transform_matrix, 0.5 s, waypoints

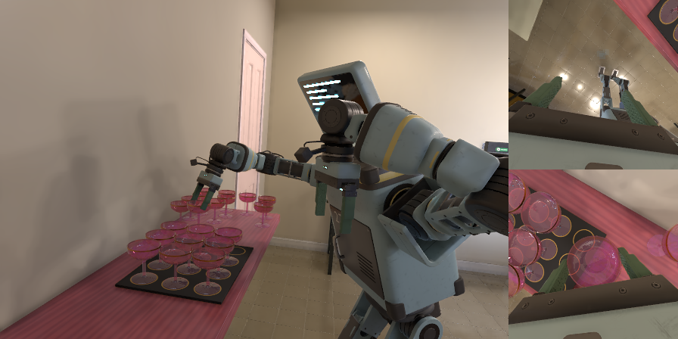R 564 -297 145, 41 15 -90, 34 -94 0, 88. L 325 317 272, 0 0 -100, 0 -100 0, 110. Base. Camera 641 947 465, -22 -96 -14, -98 21 6
right matrix: 0.847 0.340 0.407 0.564 0.305 -0.940 0.151 -0.297 0.434 -0.003 -0.901 0.145; gripper: 0.088
left matrix: 1.000 0.001 0.001 0.325 0.001 -1.000 0.001 0.317 0.001 -0.001 -1.000 0.272; gripper: 0.110
base: 0.000 0.000 0.000

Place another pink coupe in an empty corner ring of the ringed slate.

right matrix: 0.841 0.336 0.424 0.611 0.303 -0.942 0.145 -0.250 0.448 0.007 -0.894 0.131; gripper: 0.081
left matrix: 1.000 0.001 0.001 0.325 0.001 -1.000 0.000 0.317 0.001 0.000 -1.000 0.272
